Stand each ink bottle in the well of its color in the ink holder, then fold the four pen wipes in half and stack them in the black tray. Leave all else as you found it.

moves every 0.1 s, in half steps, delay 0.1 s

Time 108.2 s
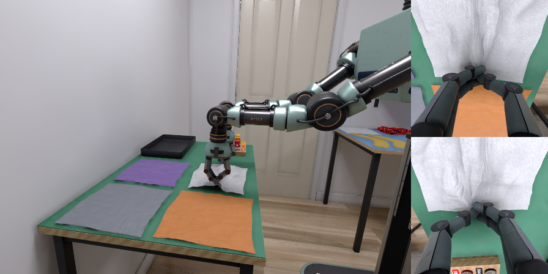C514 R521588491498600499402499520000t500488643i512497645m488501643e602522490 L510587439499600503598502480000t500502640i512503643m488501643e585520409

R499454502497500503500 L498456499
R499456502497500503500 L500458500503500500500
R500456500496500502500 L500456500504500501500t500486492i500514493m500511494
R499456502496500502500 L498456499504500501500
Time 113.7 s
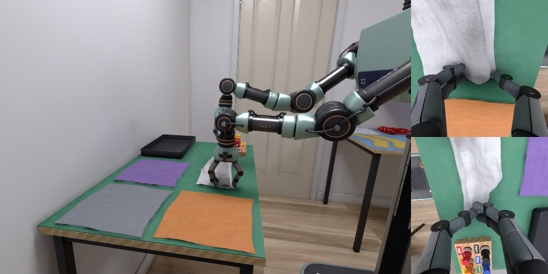C514 R519565491494600492402496520000t500488643i512496645m488501643e601521491 L519592443502599510598500481050t500534645i512467646m488467647e593527409

Lt500495500i500506500m500505500
Lt500495500i500506500m500506500
Lt500495500i500506500m500506500
Lt500495500i500506500m500506500
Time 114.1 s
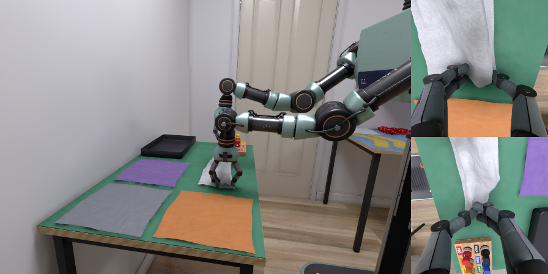C514 R519565491494600492402496520000t500488643i512496645m488501643e601521491 L519592443502599510598500481035t500527646i512475647m488474647e593527409

Lt500495500i500506500m500506500
Lt500495500i500506500m500506500
Lt500495500i500506500m500506500
Lt500495500i500506500m500506500
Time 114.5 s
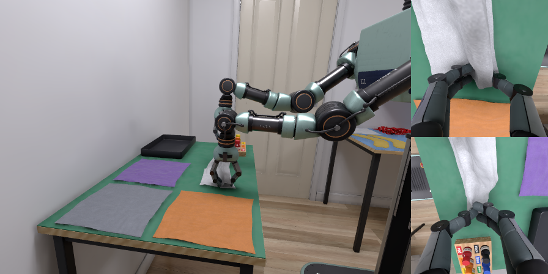C514 R519565491494600492402496520000t500488643i512496645m488501643e601521491 L519592443502599510598500481023t500521646i512481647m488480647e593527409

Lt500495500i500506500m500506500
Lt500495500i500506500m500506500
Lt500495500i500506499m500506499
Lt500495500i500506499m500507499
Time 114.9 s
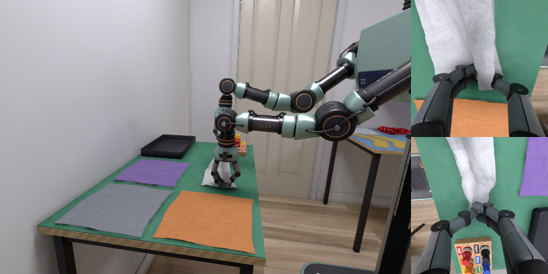C514 R519565491494600492402496520000t500488643i512496645m488501643e601521491 L519592443502599510598500481011t500515646i512487647m488487647e593527409

Lt500495500i500506500m500506500
Lt500495500i500505500m500505500
Lt500494500i500505500m500506500
Lt500494499i500507499m500507499
